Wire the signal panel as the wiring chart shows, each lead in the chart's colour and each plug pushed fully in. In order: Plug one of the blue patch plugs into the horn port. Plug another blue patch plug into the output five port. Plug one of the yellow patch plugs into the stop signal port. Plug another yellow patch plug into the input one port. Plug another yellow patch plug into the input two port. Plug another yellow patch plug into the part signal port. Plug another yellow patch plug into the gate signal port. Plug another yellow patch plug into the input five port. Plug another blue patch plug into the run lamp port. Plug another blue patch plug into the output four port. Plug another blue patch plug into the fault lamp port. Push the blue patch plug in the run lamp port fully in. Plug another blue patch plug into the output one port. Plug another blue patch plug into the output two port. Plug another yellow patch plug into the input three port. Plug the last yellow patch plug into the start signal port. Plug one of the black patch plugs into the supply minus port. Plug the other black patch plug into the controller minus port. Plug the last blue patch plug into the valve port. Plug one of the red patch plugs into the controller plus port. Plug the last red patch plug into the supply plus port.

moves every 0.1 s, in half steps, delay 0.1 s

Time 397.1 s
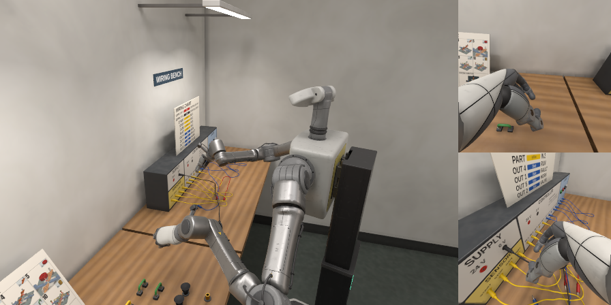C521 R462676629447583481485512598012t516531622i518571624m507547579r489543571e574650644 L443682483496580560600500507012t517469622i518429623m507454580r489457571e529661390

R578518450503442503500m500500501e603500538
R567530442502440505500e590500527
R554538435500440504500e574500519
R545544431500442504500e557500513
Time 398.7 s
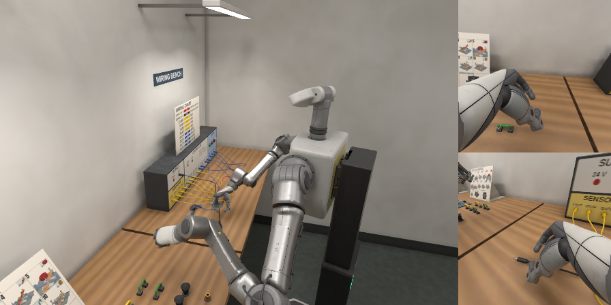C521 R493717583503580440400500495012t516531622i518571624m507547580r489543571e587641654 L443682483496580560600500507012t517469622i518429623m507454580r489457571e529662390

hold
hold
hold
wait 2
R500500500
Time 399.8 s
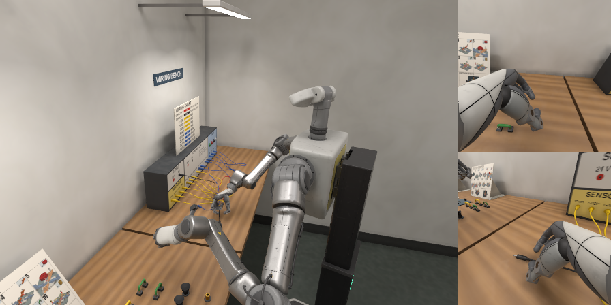C521 R493719583503580440400500495012t516531622i518571624m507547580r489543571e586641653 L443682483496580560600500507012t517469622i518429623m507454580r489457571e529662390

R496506471
R496512460500502500500
R494516459
R498520471501502503500
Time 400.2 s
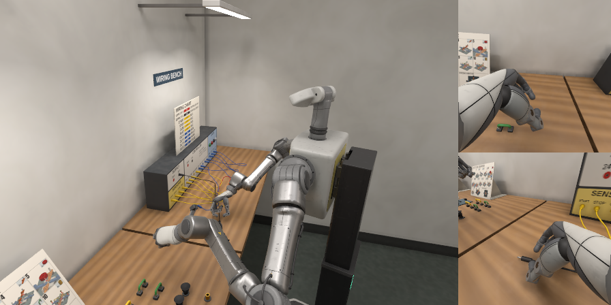C521 R491721575503580440400500495012t516531622i518571624m507547580r489543571e586649649 L443682483496580560600500507012t517469622i518429623m507454580r489457571e529662390

R500524487
R501522496
R500516500
R500510500
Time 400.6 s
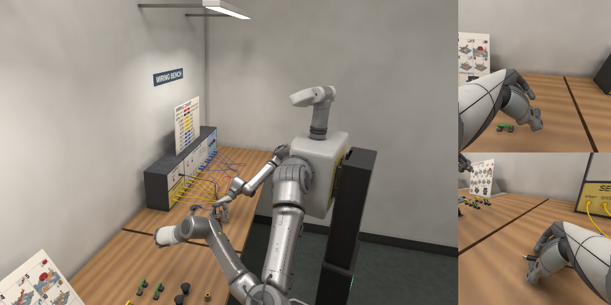C521 R491726574502580440400500496012t516531622i518571624m507547580r489543571e586654646 L443682483496580560600500507012t517469622i518429623m507454580r489457571e529662390

R503504499500500500500
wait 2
R502502501t500501500i500498500
Rt501504500i500495500
hold
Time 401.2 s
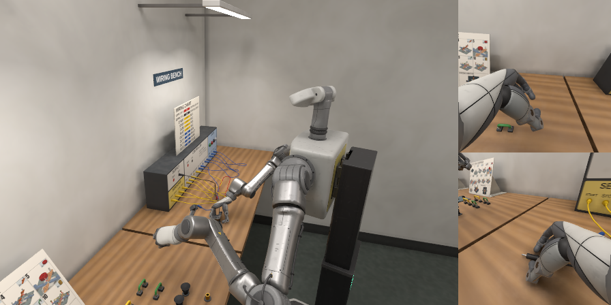C521 R491727574502580440400500496010t517532622i518569624m507547580r489543571e586654646 L443682483496580560600500507012t517469622i518429623m507454580r489457571e529662390

Ri500495500
Rt500504500i500495500
hold
Rt501504500i501495500
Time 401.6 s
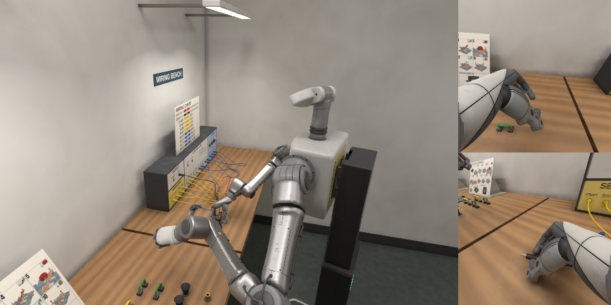C521 R491727574502580440400500496003t517536622i519564624m507547580r489543571e586654646 L443682483496580560600500507012t517469622i518429623m507454580r489457571e529662390

Rt500501500i501495500
Rt500502499i501497498m500500499
Rt501507498i501494496m500500497r500501497
Rt501511496i502490494m500500496r500500497
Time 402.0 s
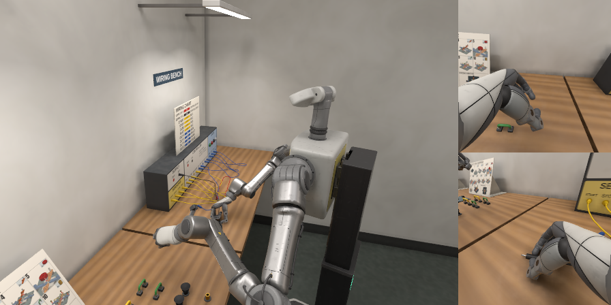C521 R491727574502580440400500496001t518537621i520561623m507547579r489543570e586654646 L443682483496580560600500507012t517469622i518429623m507454580r489457571e529662390

Rt501511497i501491496r500500497
Rt501510497i501491496m500500497r500500497
Rt501510497m500500497r500500497
Rt501510497m500500497r500500497
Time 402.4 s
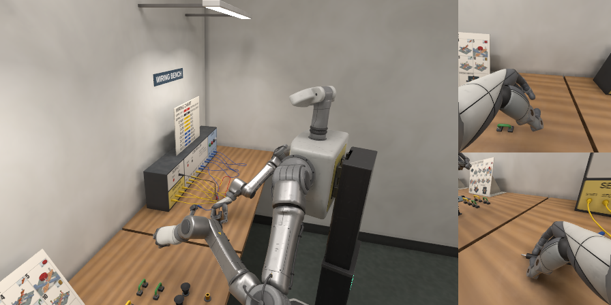C521 R491727574502580440400500496000t518539621i519561623m507547575r489543566e586654646 L443682483496580560600500507012t517469622i518429623m507454580r489457571e529662390

Rt501510497m500500497r500501497
Rt501510497m500500497r500501497
hold
Rt501510497m500500497r500501498
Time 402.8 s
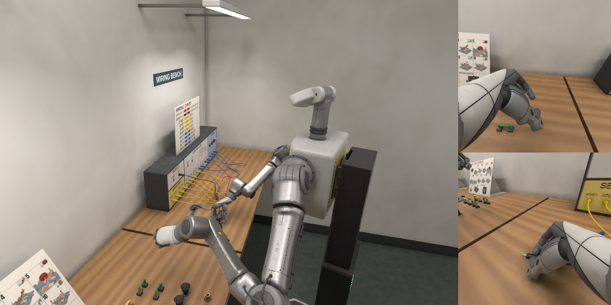C521 R491727574502580440400500496000t518539621i519561623m507547570r489545562e586654646 L443682483496580560600500507012t517469622i518429623m507454580r489457571e529662390

hold
R503498499
R503488499t501510497m500501499r500502499
R503472503t501508497i502492496
R504450512500506500500t500504498i501495498m500501499
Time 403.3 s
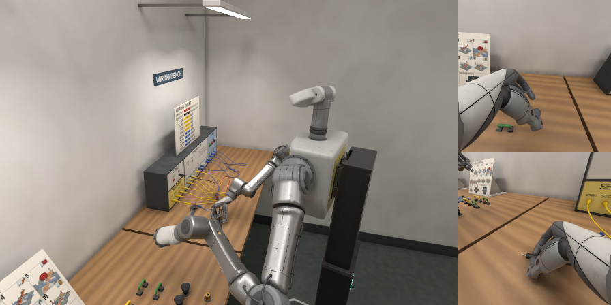C521 R491723574502580440400500497000t518539622i520561623m507548568r489547560e587653647 L443682483496580560600500507012t517469622i518429623m507454580r489457571e529662390

R507434522500512500500t500503499i500497499
R511416538499524497500t500504499i500496498e545478521
R514402554500534496500t501506498i501495497
R515400568499538497500t500507498i501493497
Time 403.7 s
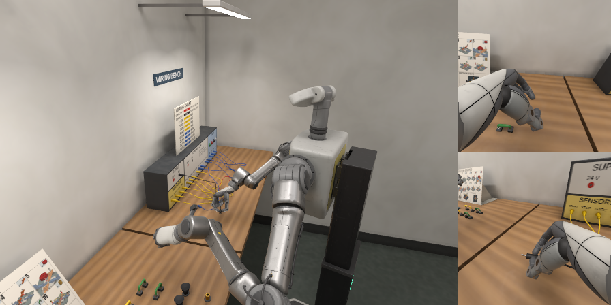C521 R492706582493580441401502514001t518538622i519561623m507548568r489547560e597649651 L443682483496580560600500507012t517469622i518429623m507454580r489457571e529661390

R516408577499540497500t501508497
R517418585500542496500t501509497i502491496
R516428594500542496500t501510496i502490495
R518440601499540497500t501510496e548456520
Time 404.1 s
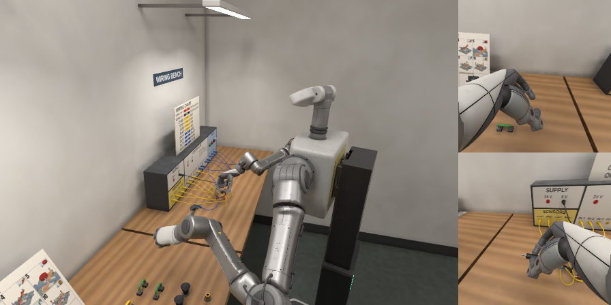C521 R495688601477580445410504544000t518539622i519561623m507548568r489547560e610643656 L443682483496580560600500507012t517469622i518429623m507454580r489457571e529661390

R518448605499540497500t501511496
R518448607497540497500t501511496i502490495
R518448607497540497500
R519452610499542497500
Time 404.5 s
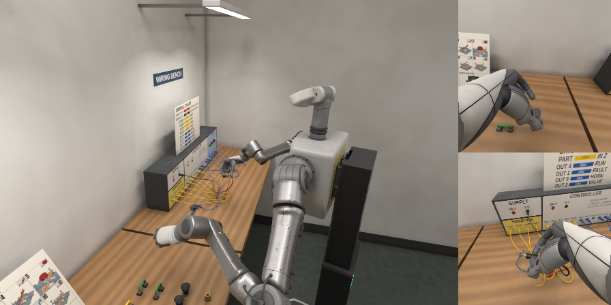C521 R498677625463580453428507568000t518539621i520561623m507548568r489547560e621633659 L443682483496580560600500507012t517469622i518429623m507454580r489457571e529662390

R519456610499542497500e527456508
R516468611497540497500e521460508
R513482614497540497500e511476504
R512498616499542497500e508492501
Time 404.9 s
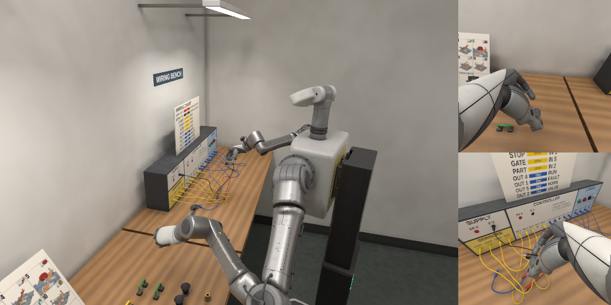C521 R501670654451580466456511589000t518539621i520561623m507548568r489547560e626625660 L443682483496580560600500507012t517469622i518429623m507454580r489457571e529662390

R510510617499542497500
R504520615499542497500
R488528607498542499500
R452534578498542499500
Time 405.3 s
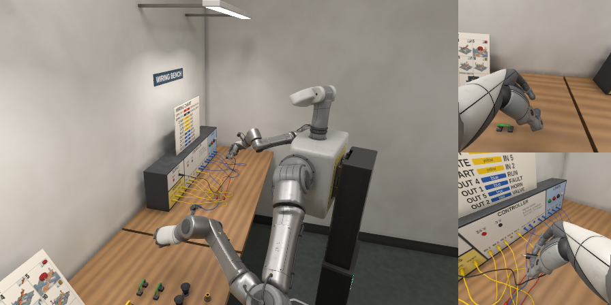C521 R500675679443580480485514598000t518539621i520561623m507548568r489547560e623628660 L443682483496580560600500507012t517469622i518429623m507454580r489457571e529662390

R416540543499542497500e381566488
R393540513499542497500e355564476
R384532497498542499500e345558463
R381526498498542499500e339544451
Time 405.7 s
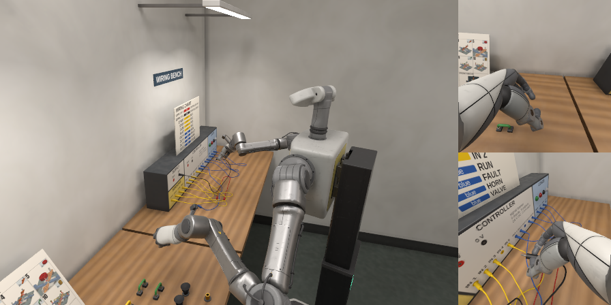C521 R479682683441580493512517598000t518539621i520561623m507548568r489547560e595641655 L443682484496580560600500507012t517469622i518429623m507454580r489457571e529662390

R385522504500538500500e340524442
R401516508502524501500e368506447
R424512510e403496457
R449506511e432492470
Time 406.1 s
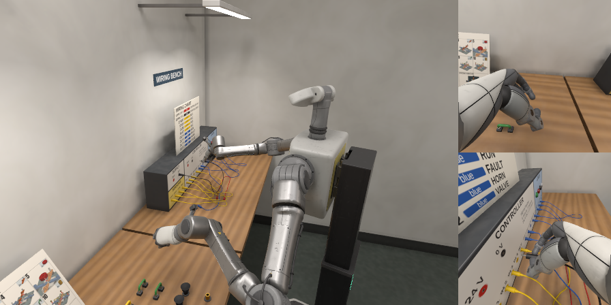C521 R458686686441580503530518594000t518539621i520561623m507548568r489547560e568643645 L442682483496580560600500507012t517469622i518429623m507454580r489457571e529661390

R467502507
R482500504
R492500499
R498500499t502507498i500493497
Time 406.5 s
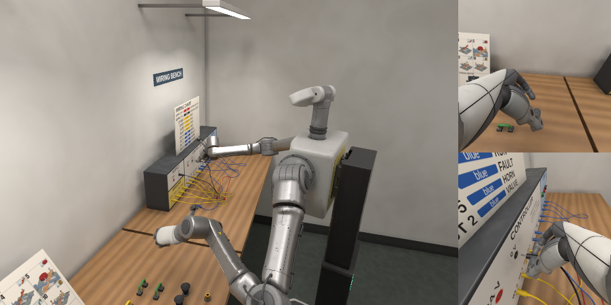C521 R452687687441580504530517594000t518539621i520561623m507548568r489547560e562642642 L443682483496580560600500507012t517469622i518429623m507454580r489457571e529661390

Rt502504499i500496498
Rt502504499
Rt502504499r500499500
Rt502504499m500500501
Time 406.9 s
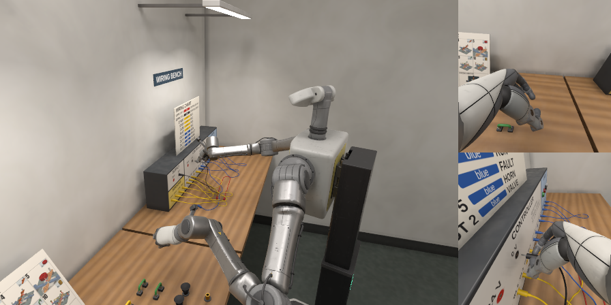C521 R452687687440580504530517594000t518539622i519562624m507548568r489547560e562642642 L443682483496580560600500507012t517469622i518429623m507454580r489457571e529661390

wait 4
R504498500
hold
hold
hold
R497496501498502495500
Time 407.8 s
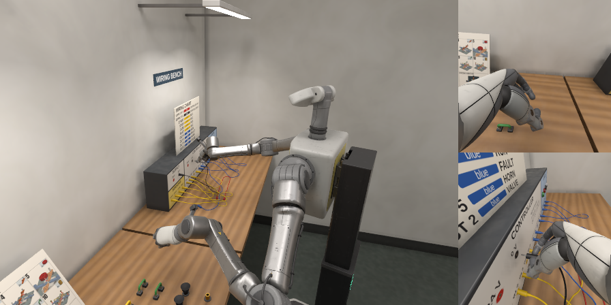C521 R452687687440580504530517594000t518539622i519562624m507548569r489546560e562642642 L443682483496580560600500507012t517469622i518429623m507454580r489457571e529661390

R492496499496502492500
R490496498498502495500t502505499r500500501
R494498500t502504499
R495496502t502504499
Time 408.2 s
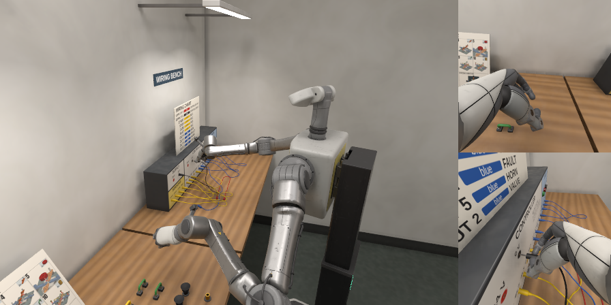C521 R450687688444583504532518593000t518539622i519562624m507548569r489546561e558640640 L443682483496580560600500507012t517469622i518429623m507454580r489457571e529661390

R495498502t502504499
hold
hold
R502498501
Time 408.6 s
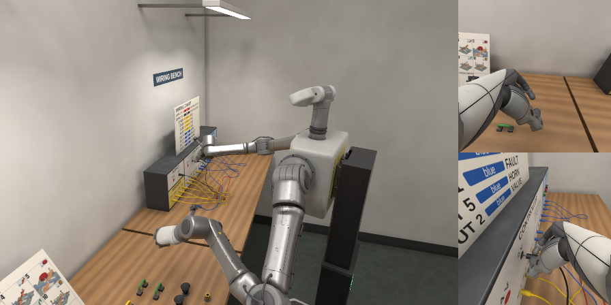C521 R449687688444583504532518593000t518539622i519562624m507548569r489546561e556640639 L443682483496580560600500507012t517469622i518429623m507454580r489457571e529661390

hold
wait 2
Rt502508497i501492496
Rt503511496i502489495
R499498502
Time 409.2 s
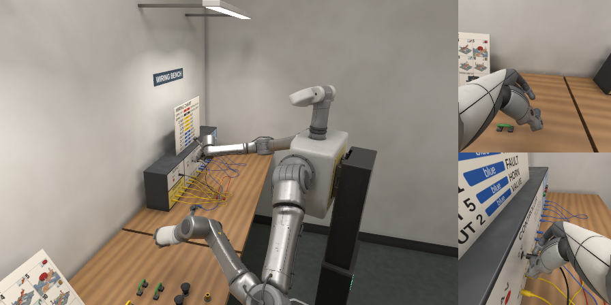C521 R449687688444583504532518593000t518539622i519561623m507548569r489546561e556640639 L443682483496580560600500507012t517469622i518429623m507454580r489457571e529661390

R497498501t502511496i502489495m500500499r500500499
R493498502
R490498503t503514495i502487493
R488498504t503517493i503484491
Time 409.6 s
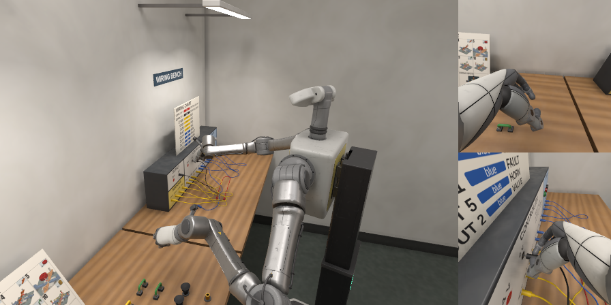C521 R448687688444583504532518593000t518539622i519561623m507548568r489546560e554639638 L443682483496580560600500507012t517469622i518429623m507454580r489457571e529661390

R488498504t504520492i504482490
R489498502t504522490i504481489
R491498501t504525488i504479487
R495498502t504526487i505478486
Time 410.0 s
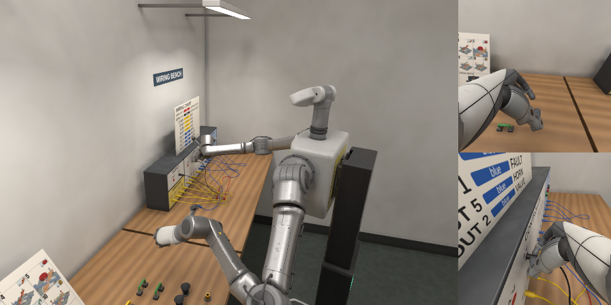C521 R446687689444583504532518593000t518539622i519560623m507548568r489546560e551638636 L443682483496580560600500507012t517469622i518429623m507454580r489457571e529661390

Rt504526487
Rt504526487
hold
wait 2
Re484514479
